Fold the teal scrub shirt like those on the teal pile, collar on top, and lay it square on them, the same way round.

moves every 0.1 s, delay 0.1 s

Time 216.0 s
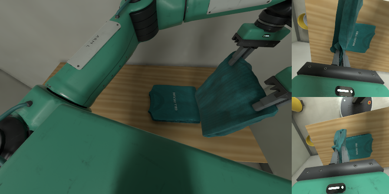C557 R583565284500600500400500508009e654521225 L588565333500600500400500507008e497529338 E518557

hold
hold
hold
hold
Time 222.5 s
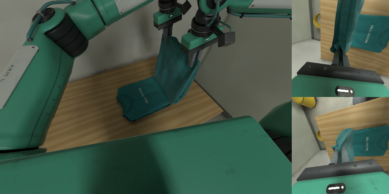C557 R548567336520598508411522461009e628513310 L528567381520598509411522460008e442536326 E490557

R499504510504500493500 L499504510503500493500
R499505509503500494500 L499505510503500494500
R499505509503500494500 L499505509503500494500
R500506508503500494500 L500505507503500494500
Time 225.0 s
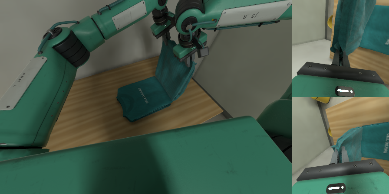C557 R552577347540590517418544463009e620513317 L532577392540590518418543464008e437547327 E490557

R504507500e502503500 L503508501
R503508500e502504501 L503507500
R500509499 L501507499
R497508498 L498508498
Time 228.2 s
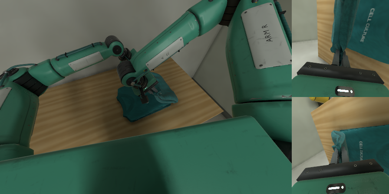C557 R512610329552582523425557467009e562520343 L492610375552583523424556467008e386572312 E490557

R489513493501500498500 L488513494501500498500e488508490
R489513494 L489513494501500498500e488506490
R489513494502500498500 L490512494501500498500e489507490
R490513494 L490512494501500498500e491511490
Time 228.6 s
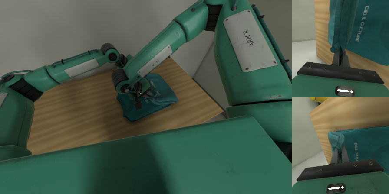C557 R507616327554581524426559467009e553524344 L487616372554581523426559467008e381576307 E490557

R490513495501500498500 L490512494501500498500e491510490
R491512495 L491512495501500498500e491509490
R492512495501500499500 L492512495e493509491
R492512495501500499500 L492512495501500499500
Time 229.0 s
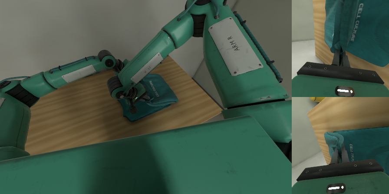C557 R503621326556579525428561468009e544529344 L483621371556579525427561468008e377579303 E490557

R492512495501500498500 L492511495501500498500
R492511495 L492511495
R493510496501500499500 L493510496501500499500
R494510496 L494510496501500499500
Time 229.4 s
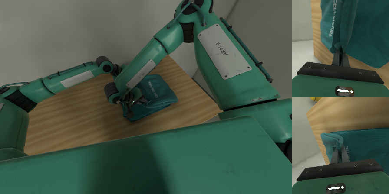C557 R499627324558578526429563469009e538533344 L479627369558578525429563469008e374583299 E490557

R494510496501500499500 L494510496
R495509496 L494508497501500499500
R497506497 L497505497501500499500
hold
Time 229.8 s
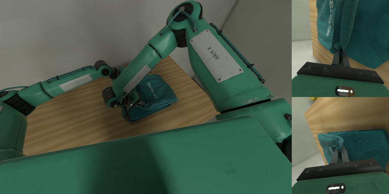C557 R496631322559577526430564469009e533537343 L476631368559577526430564469008e371585296 E490557

hold
hold
hold
R501499499500500499500
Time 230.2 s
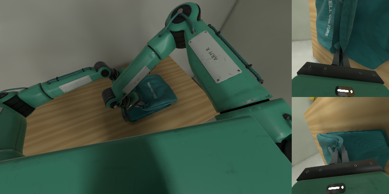C557 R496632322558577526430564469009e533538343 L476632367559576526430564469008e371586295 E490557

R502499500 L502499500
L503499500
hold
R502499499
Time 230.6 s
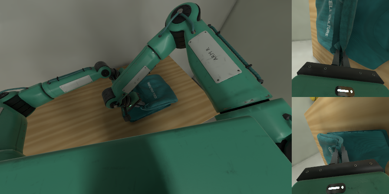C557 R496632322559576526430565469009e533538343 L476632368559576526430565469008e371586296 E490557

hold
hold
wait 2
R498500498 L499500498
R496502496 L496501497
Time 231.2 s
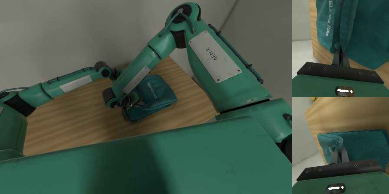C557 R496632322559576526430565469009e533538343 L476632368559576526430564469008e371586296 E490557

R494503495 L494502496
R494503495 L493503496
R493504495 L493503496
R493504496 L493504496
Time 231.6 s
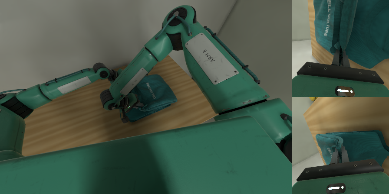C557 R494634321559576526430565469009e530539343 L473634366559576526430564469008e370586294 E490557

R493505496 L494504496
R494505496 L494505495
R494505496 L494504496
R495504496 L494504496
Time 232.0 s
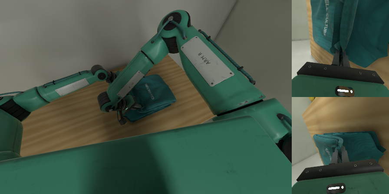C557 R491636320559576526430565469009e527542342 L471635365559576526430565469008e368587291 E490557

R495504496 L495504497
R496504497 L496504497
R497504498 L497504497
R497503498 L497503497
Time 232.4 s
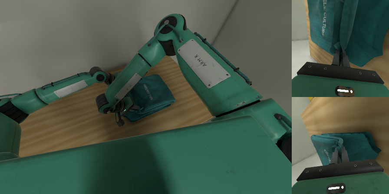C557 R488638319559576526430565469009e524544341 L468638364559576526430565470008e366588289 E490557

hold
hold
hold
hold
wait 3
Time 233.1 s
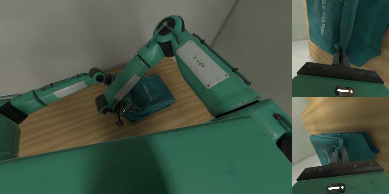C557 R487639318559576526430565469009e523544341 L467639364559576526430565469008e366588288 E490557

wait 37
R502498500500500501510 L502498500500500500510
R504497500500500501518 L503497501500500500519
R505496500 L505496501
R505496501500501500509 L505496500500500500509
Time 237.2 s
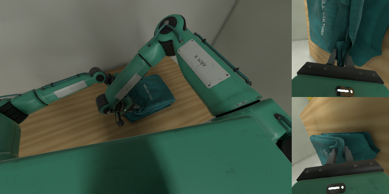C557 R488638318558577526430564469027e524544341 L468638364559576526430565469027e366588289 E490557

R504496501 L505496500
R504496501500500500509 L504496501500500500509
R504496501 L504496501
R505497501 L504496500
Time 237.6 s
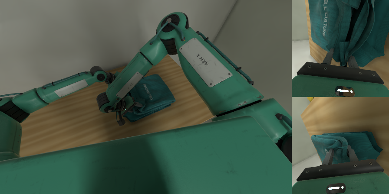C557 R489637319559577526430564469045e526543342 L469637365559576526430565469045e367588290 E490557

L504497500
R502499499
hold
hold
R501499499
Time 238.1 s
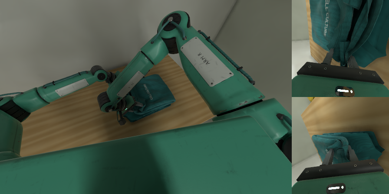C557 R490636319559577526430564469045e527542342 L470636365559576526430565469045e367588291 E490557

hold
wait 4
R495499497500500501497 L495499496499500501497
R489499495499500502500 L489499493499500503496e493493496
R485499493499500502500 L486499491499499503500e492492495
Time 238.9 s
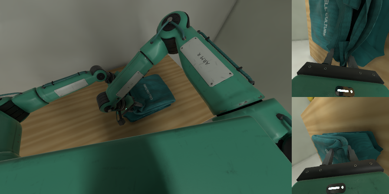C557 R488636319558577526429563469042e526542342 L468636364558577525429564469041e367587290 E490557

R485500493499500503500 L486499491499499503500
R486499494499500503500 L487499491498500504500
R487499494498500504497 L487498492498500505497
R487499493498500505500 L488498493498500505496
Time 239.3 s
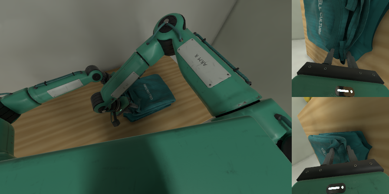C557 R483636317555580524427561468042e523543341 L463636361555580524427560467041e363584287 E490557

R487498493498500507497 L488498493497500506500
R487497493497500508500 L488498493497500507500
R489496494497500508500 L488497494497500508500
R491496495496500508500 L491496495497500508500
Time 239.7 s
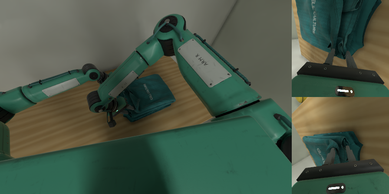C557 R476635314547586521421551465036e523544341 L457635358547586521422551465037e361581286 E490557

R494495497496500508496 L494494496496500508495
R498491498496500508500 L498491498496500509500
R502486499497500508497 L501487499496501509497
R505482501497500509500e526488507 L505482500496501509500
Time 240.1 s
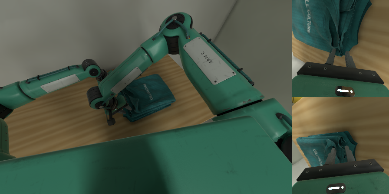C557 R474633313538591517417542463032e528543343 L454633357538591517417541463032e362577289 E490557

R506480501496500509497e529487507 L506479501496500509497
R507480502496500509500 L508479503496500509500
R509482503496500509496 L509481503496500509497
R511486503496500509500 L511486503496500509500
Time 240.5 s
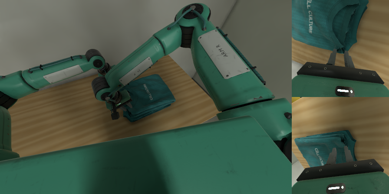C557 R476626314526596512412529461026e539538345 L456625358526596511412528461026e367571297 E490557

R513490504496500509496 L512490504496500509495
R516493506496500508500 L516493506496500509500
R519494507496500508496 L520494508497500509496
R522495508496501508500 L523495508497500508500e533490525
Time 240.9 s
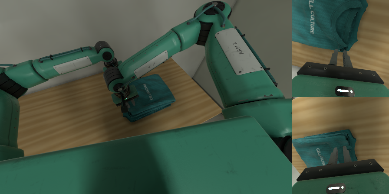C557 R481621316512599506410514460014e555537347 L462621361512599505409513460014e376566306 E490557

R524496508497501508496 L523496509496500508497e535490524
R523497508497500508500 L522496509496500508500
R521498508497500508500 L521498508497500508500
R519500508497500506500 L519500507498500506500
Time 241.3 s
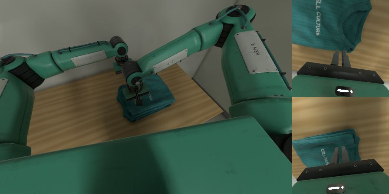C557 R490620320500600500408501460010e573539347 L471620365500600499409500459011e390562315 E490557

R517501507498500505500 L518501507498500505500
R515503506498500503500 L516503506499500504500
R514505505498500503503 L514505505499500503497
R514507504499500503500 L513507505499500502500
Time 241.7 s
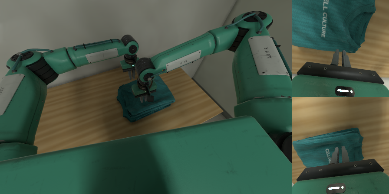C557 R497621323494600497409493460010e588542345 L478621368493600497409492459011e402561321 E490557

R513507504499500503497 L512507505499500502496
R511507504 L512507504499500503500
R510506504499500502500 L509506503
R506504501 L505503501500500501500
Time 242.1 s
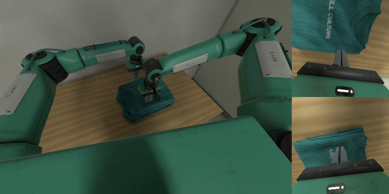C557 R503624325490599495409489460004e597546342 L483624370489599495409488459004e409563324 E490557

hold
hold
hold
hold
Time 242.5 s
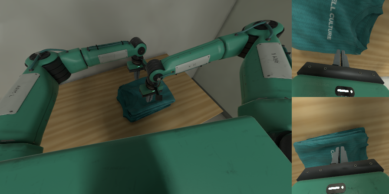C557 R504625326489599495409488460004e599547341 L484625370489599495409487459004e412563324 E490557

hold
R498499500 L499499499
L498499499
hold
hold
